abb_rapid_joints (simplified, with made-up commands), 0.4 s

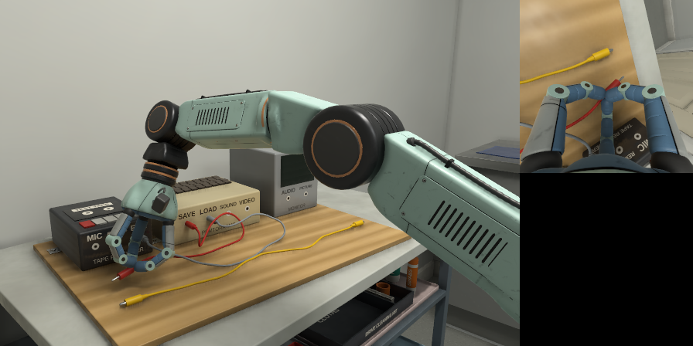R joints -12 45 41 24 86 -32, 597 239 924, -14 43 -89, 77 62 18, 2, tips 0 -10 132, 6 3 129, -8 6 133. Torso joints 136. Base. Camera -69 505 1256, 76 -61 -24, -63 -78 0
MoveAbsJ [-12.0,45.1,40.9,24.2,85.9,-31.9], v10, fine, tool0;
g_MoveTo 2.2;
Set_thumb [0.0,-9.8,132.3];
Set_index [6.1,3.4,128.7];
Set_middle [-8.4,6.2,132.5];
Set_torso [136.1];
Set_base [0.0,0.0,0.0];

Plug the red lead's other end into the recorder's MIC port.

MoveAbsJ [-12.7,44.7,38.8,24.1,87.5,-29.4], v50, fine, tool0;
g_MoveTo 0.0;
Set_thumb [0.0,-6.2,130.0];
Set_index [6.2,2.8,129.4];
Set_middle [-3.5,2.2,129.4];
